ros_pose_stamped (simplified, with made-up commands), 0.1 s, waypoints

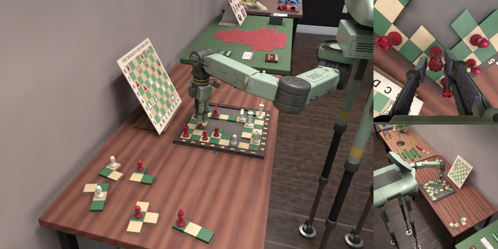R 708 131 72, 0 0 -100, -67 75 0, 29. Base. Camera 512 1240 731, 19 -83 -53, -97 -22 1
pose: {position: {x: 0.7080, y: 0.1307, z: 0.0721}, orientation: {x: -0.356, y: 0.934, z: 0.001, w: 0.002}}
gripper: {position: 0.0293}
base: {forward: 0.0000, left: 0.0000, turn_left: 0.000}

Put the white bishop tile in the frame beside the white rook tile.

pose: {position: {x: 0.7085, y: 0.1314, z: 0.0951}, orientation: {x: -0.356, y: 0.934, z: 0.002, w: 0.001}}
base: {forward: -0.0001, left: 0.0001, turn_left: 0.000}
